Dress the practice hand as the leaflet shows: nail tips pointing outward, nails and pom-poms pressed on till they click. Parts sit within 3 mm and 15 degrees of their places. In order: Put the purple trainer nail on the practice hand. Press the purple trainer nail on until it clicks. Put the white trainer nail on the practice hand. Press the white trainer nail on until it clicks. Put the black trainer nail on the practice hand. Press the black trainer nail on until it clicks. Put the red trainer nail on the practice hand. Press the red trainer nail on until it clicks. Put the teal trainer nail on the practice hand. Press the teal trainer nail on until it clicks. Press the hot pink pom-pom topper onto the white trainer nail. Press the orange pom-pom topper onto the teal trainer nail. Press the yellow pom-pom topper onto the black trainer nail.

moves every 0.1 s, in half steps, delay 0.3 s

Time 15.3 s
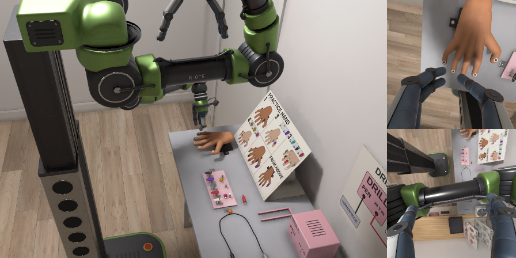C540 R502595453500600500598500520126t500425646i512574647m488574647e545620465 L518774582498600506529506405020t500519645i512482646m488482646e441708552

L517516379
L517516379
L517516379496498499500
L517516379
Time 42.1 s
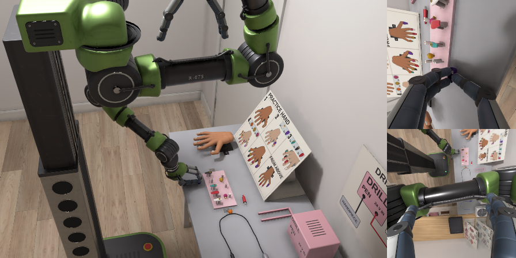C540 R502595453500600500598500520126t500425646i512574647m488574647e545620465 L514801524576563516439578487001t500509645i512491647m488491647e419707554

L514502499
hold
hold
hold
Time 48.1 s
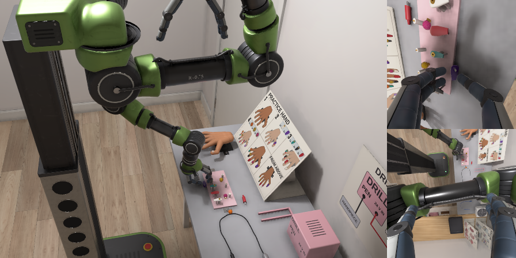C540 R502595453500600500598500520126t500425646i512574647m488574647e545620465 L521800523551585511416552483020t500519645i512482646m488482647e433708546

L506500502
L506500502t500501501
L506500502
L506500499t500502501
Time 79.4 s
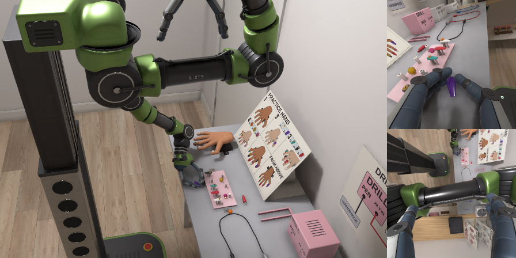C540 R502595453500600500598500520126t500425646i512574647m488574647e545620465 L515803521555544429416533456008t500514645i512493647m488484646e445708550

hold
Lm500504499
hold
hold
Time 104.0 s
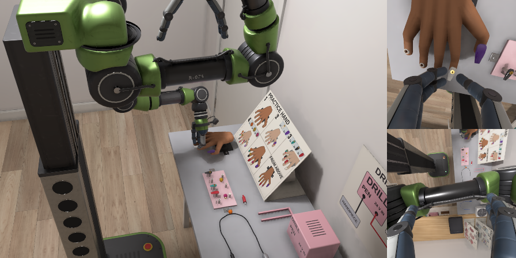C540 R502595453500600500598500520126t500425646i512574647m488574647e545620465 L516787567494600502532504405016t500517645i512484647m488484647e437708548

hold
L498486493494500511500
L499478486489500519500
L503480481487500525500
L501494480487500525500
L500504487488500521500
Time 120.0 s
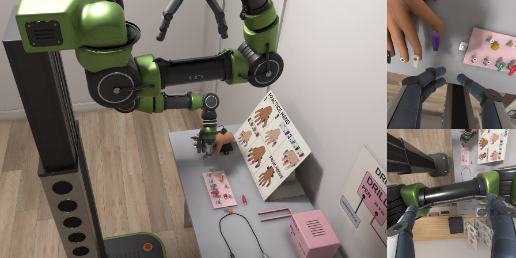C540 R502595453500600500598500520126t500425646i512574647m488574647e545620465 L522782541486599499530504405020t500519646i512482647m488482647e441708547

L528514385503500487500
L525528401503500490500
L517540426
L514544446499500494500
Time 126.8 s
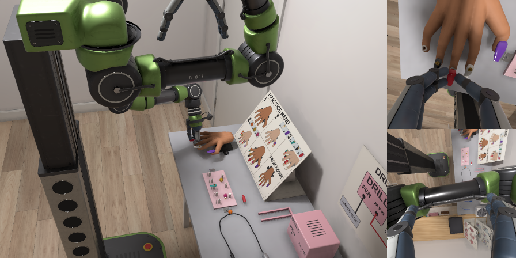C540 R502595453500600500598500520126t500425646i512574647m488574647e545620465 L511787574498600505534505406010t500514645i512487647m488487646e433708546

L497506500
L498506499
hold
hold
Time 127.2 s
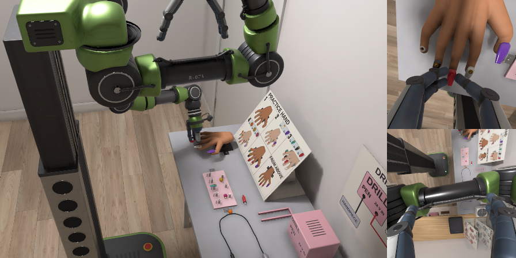C540 R502595453500600500598500520126t500425646i512574647m488574647e545620465 L511789574498600505534505406010t500514645i512487647m488487646e434708547

hold
L497502500
L497504500
hold
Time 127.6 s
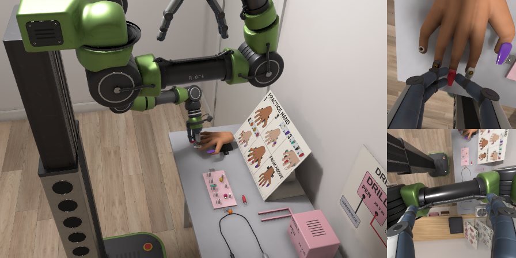C540 R502595453500600500598500520126t500425646i512574647m488574647e545620465 L512789574498600505534505406010t500514645i512487647m488487646e434708547

L498504499
hold
hold
hold
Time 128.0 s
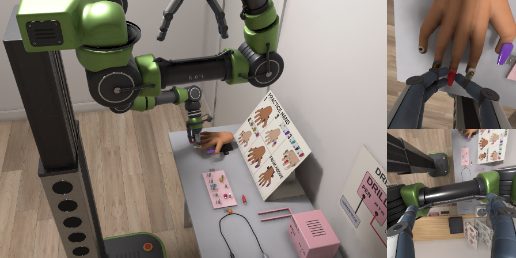C540 R502595453500600500598500520126t500425646i512574647m488574647e545620465 L512790574498600505534505406010t500514645i512487647m488487646e434708547

L498498499
L498496499t500496499i500505499m500504499
Lt500499500i500502500m500501500
Lt500501500i500499500m500499500
Lt500502500i500498500m500498500
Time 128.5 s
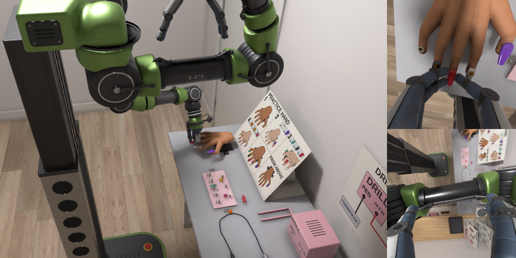C540 R502595453500600500598500520126t500425646i512574647m488574647e545620465 L512790574498600505534505406010t500514645i512487647m488487646e434708547

Lt500503500i500497500m500497500
hold
hold
L498498499t500503500i500498500
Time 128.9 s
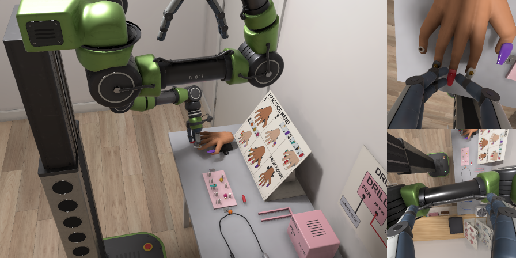C540 R502595453500600500598500520126t500425646i512574647m488574647e545620465 L512790574498600505534505406012t500515646i512486647m488486647e434708547

hold
L498494499t500503500
L498488499499500502500i500498500
L498482499498500506500t500503501
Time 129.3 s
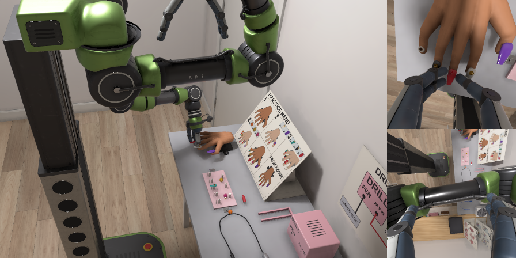C540 R502595454500600500598500520126t500425646i512574647m488574647e545620465 L512790574498600505534505406015t500516645i512485647m488483647e434708547

L500478500495500509500i500500499
L500482500495500509500t500499500
hold
hold
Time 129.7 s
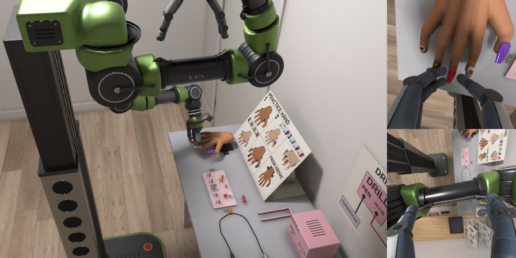C540 R502595453500600500598500520126t500425646i512574647m488574647e545620465 L511788574497600504534505406018t500519645i512483647m488483647e434708547

hold
hold
L499490492494502511500
L500482484489502519500
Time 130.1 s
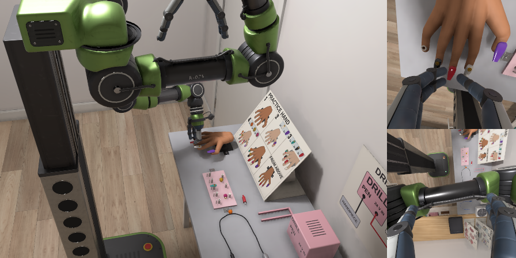C540 R502595454500600500598500520126t500425646i512574647m488574647e545620465 L512786574493600502534504406017t500518645i512483646m488483647e436708548

L504484480487502525500
L504494480487502525500
L502504486488502521500
L499510492490502515500
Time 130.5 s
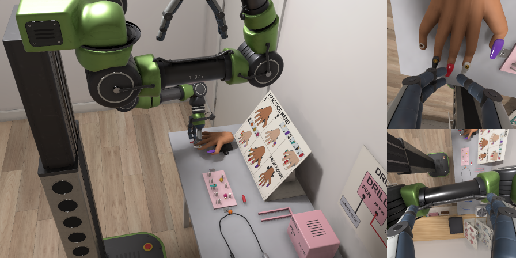C540 R502595453500600500598500520126t500425646i512574647m488574647e545620465 L512784572486599498533503406017t500518645i512483646m488483647e439708549

L497512497
L498514499
L497514500
L498516499i500499501
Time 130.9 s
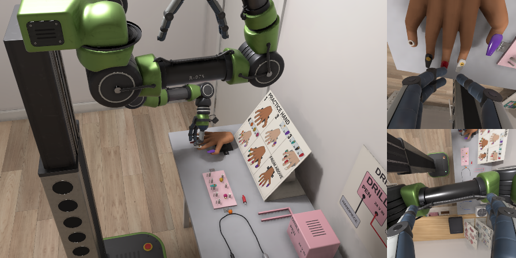C540 R502595454500600500598500520126t500425646i512574647m488574647e545620465 L512785570474596492532500405017t500518645i512483646m488483647e446707553

L498518499
L498520499
Li500498503
Li500497504
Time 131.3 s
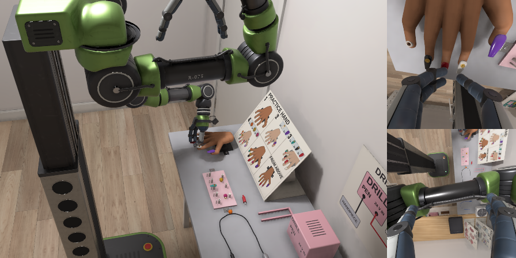C540 R501595453500600500598500520126t500425646i512574647m488574647e545620465 L512787570474596492532500405017t500518645i512484644m488483647e448707554

Li500497505
Li500496505
Li500496506
L500514497i500495506
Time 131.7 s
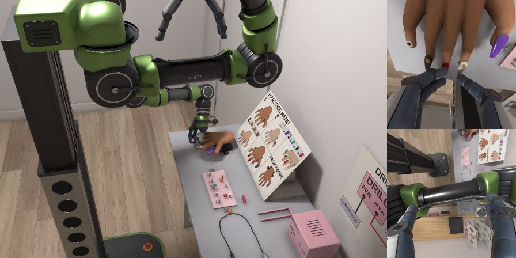C540 R501595453500600500598500520126t500425646i512574647m488574647e545621465 L512787571474596492532501405017t500518645i512485644m488483647e448707554

L500502497
L501488493i500495504m500501500
L504478480498502499500i500497502
L509470461500502497500
L519472430504502493500i500501499
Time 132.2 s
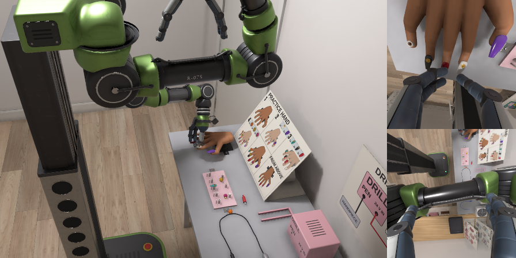C540 R501595453500600500598500520126t500425646i512574647m488574647e545621465 L512786570474596493532501405017t500518645i512485646m488483647e448707554

L527482402506504487500i500502498
L532492386507504482500
L535496380507504482500
L536498379507502482500
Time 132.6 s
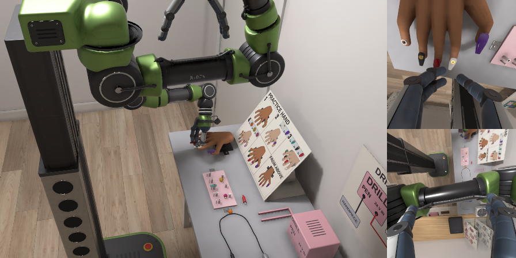C540 R502595454500600500598500520126t500425646i512574647m488574647e545620465 L514783564475597493531501405017t500518645i512482648m488484647e445708551

L539500379507502482500
L539502379508504481500
L536504382507504482500
L530516395506504484500
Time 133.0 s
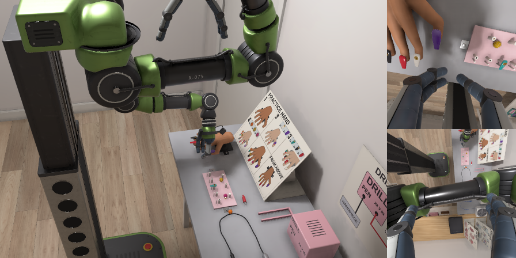C540 R502595453500600500598500520126t500425646i512574647m488574647e545620465 L520782544485599499529503404016t500518645i512484646m488484647e440708547

L525530414503502487500
L520540436
L513544456
L508530475500500497500
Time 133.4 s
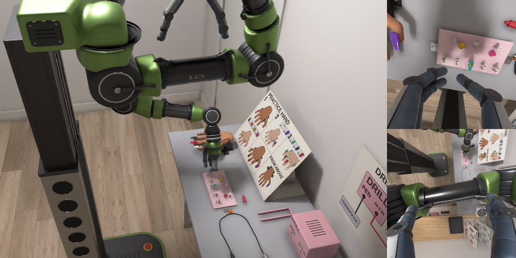C540 R502595453500600500598500520126t500425646i512574647m488574647e545620465 L528784522495600505527506404016t500518645i512484646m488484647e442708545

hold
L500504497
L497500500
hold
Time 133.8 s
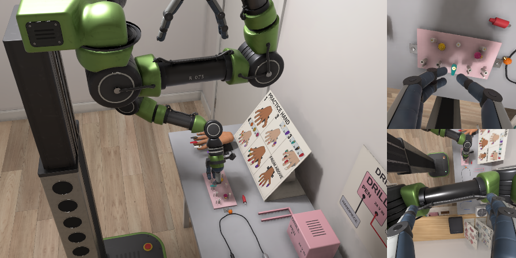C540 R502595453500600500598500520126t500425646i512574647m488574647e545620465 L531790515498600505527506404016t500518645i512484646m488484647e446708544

hold
hold
L500508500
L500518500
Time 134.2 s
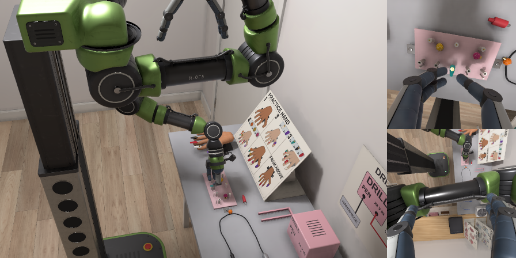C540 R502595453500600500598500520126t500425646i512574647m488574647e545620465 L531790514498600505527505404016t500518645i512484646m488484647e446708544

L500528500
L499530502
L499524502
L499518502
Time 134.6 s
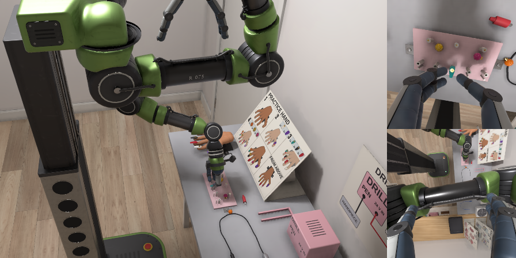C540 R502595453500600500598500520126t500425646i512574647m488574647e545620465 L531792514498600505527505404016t500518645i512484646m488484647e446707544

hold
L498506499
L498502499
hold
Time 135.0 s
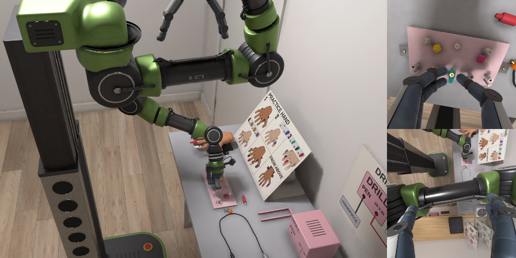C540 R502595453500600500598500520126t500425646i512574647m488574647e545620465 L531797515498600505527505404016t500518645i512484646m488484647e448707543

hold
Lt500496500i500505500m500505500
hold
Lt500496500i500505500m500505500
Lt500495500i500505500m500506500
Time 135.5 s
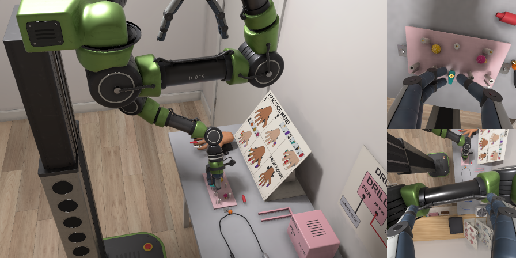C540 R502595453500600500598500520126t500425646i512574647m488574647e545620465 L531797514498600505527505404016t500518645i512484646m488484647e449707543

Lt500500501i500500499m500506500
Lt500498499i500503499m500503499
Lt500495497i500505498m500503497
Lt500494497m500502498
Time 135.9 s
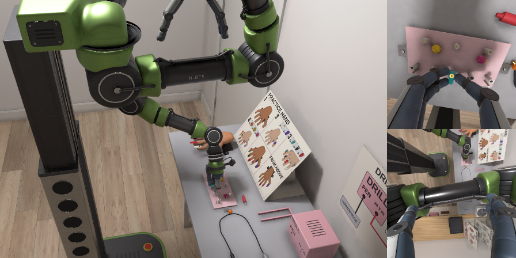C540 R502595453500600500598500520126t500425646i512574647m488574647e545620465 L531797514498600505527505404008t500514646i512488647m488489647e449707543

Lt500494498i500506498m500504498
hold
hold
L497488500
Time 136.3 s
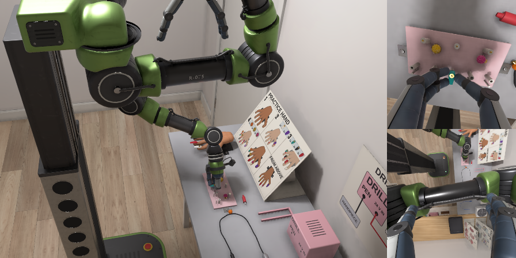C540 R502595453500600500598500520126t500425646i512574647m488574647e545620465 L531797514498600505527505404007t500513645i512488647m488490646e449707543

L497478500
L497458500
L496444505
L494430523
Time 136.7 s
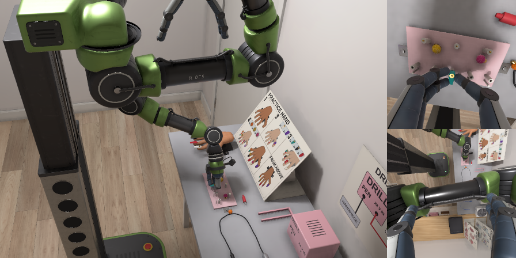C540 R502595453500600500598500520126t500425646i512574647m488574647e545620465 L531796514498600505527505404007t500513645i512488647m488490646e448707543

L489430548
L482450581
L476474607
L471492622
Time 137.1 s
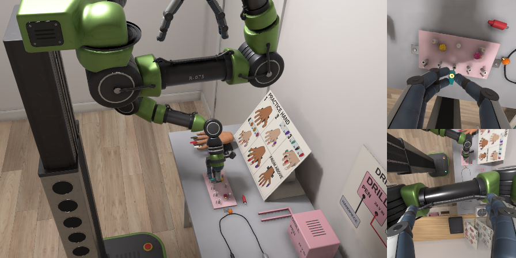C540 R502595453500600500598500520126t500425646i512574647m488574647e545620465 L531787517499600505527505404007t500513645i512488647m488490646e445708544

L470498626
L469500628500500500500
L469502628
L469502628
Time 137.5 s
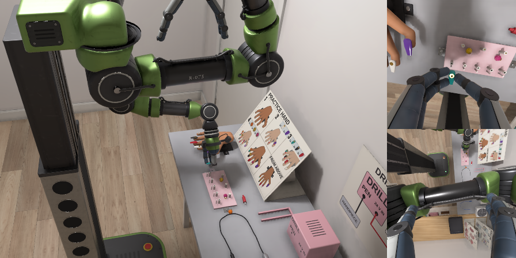C540 R502595453500600500598500520126t500425646i512574647m488574647e545620465 L526782535499600504527505404007t500513645i512488647m488490646e438708546

L469500628
L469500628
L470500626
L473504620
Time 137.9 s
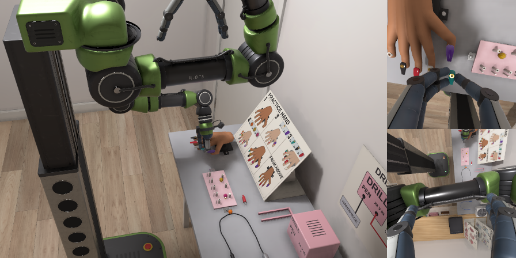C540 R502595453500600500598500520126t500425646i512574647m488574647e545620465 L521782558499600504527504404007t500513645i512488647m488490646e436708547

L475506612
L480512590
L485518568
L491516539
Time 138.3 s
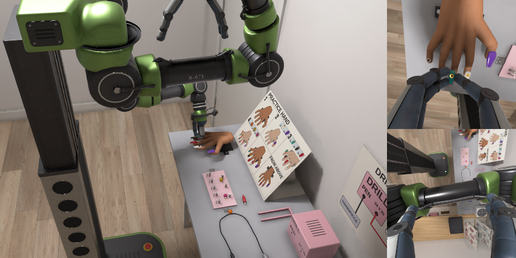C540 R502595453500600500598500520126t500425646i512574647m488574647e545620465 L516782579499600504527504404007t500513645i512488647m488490646e439708550

hold
hold
hold
hold
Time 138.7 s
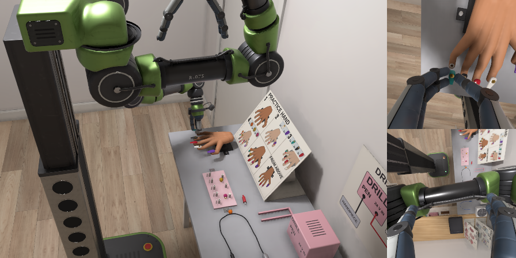C540 R502595454500600500598500520126t500425646i512574647m488574647e545620465 L514785591499600504527504404007t500513645i512488647m488490646e443708554

L498498499
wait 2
L503502500500496500500
L507506501500492500500
L510510501502490501500
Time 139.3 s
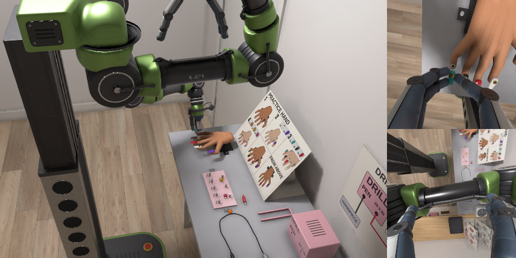C540 R502595454500600500598500520126t500425646i512574647m488574647e545620465 L514785591499600504527505404007t500513645i512488647m488490646e443708554

L510510501
L507510501500496500500
L503508500
L498508499
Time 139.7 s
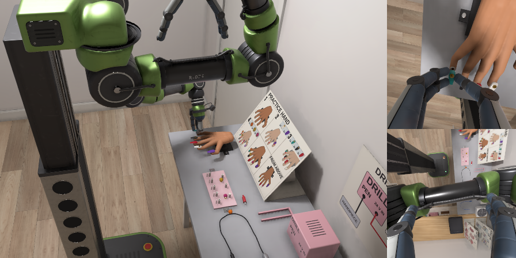C540 R502595454500600500598500520126t500425646i512574647m488574647e545620465 L515787591498600505531505405007t500513645i512488647m488490646e444707555

L497508500
L497506500
L498506499
Lt500494498i500506498m500503499
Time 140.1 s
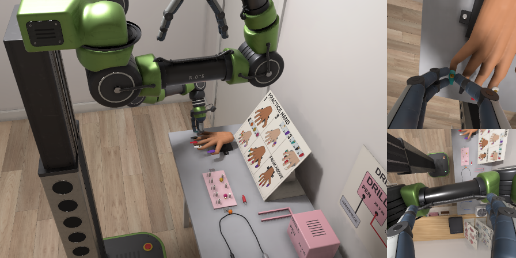C540 R502595454500600500598500520126t500425646i512574647m488574647e545620465 L516788591498600504532505405007t500513645i512488647m488490646e445707556

hold
hold
L497502500
L497504500
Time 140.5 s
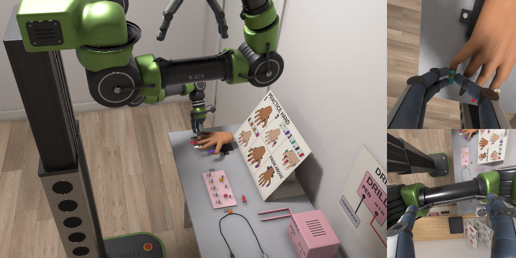C540 R502595454500600500598500520126t500425646i512574647m488574647e545620465 L516789591498600504532505405006t500513645i512489647m488490646e446707556

hold
L498504499
hold
hold
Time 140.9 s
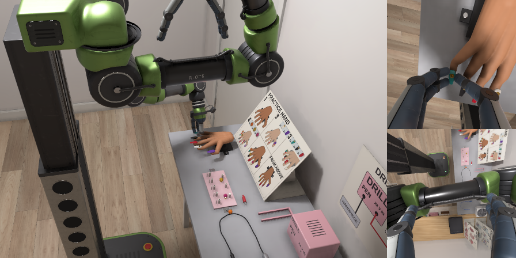C540 R502595453500600500598500520126t500425646i512574647m488574647e545620465 L516790591498600504532505405006t500513645i512489647m488490647e446707556

hold
L497498500
L498496499t500496498i500504498m500503499
Lt500499500i500502500m500501500
Lt500501500i500499500m500499500
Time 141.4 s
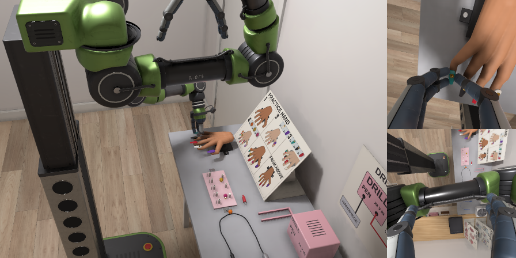C540 R502595453500600500598500520126t500425646i512574647m488574647e545620465 L516790591498600504532505405006t500513645i512489647m488490647e446707556

Lt500502500i500498500m500498500
Lt500503500i500497500m500497500
hold
hold
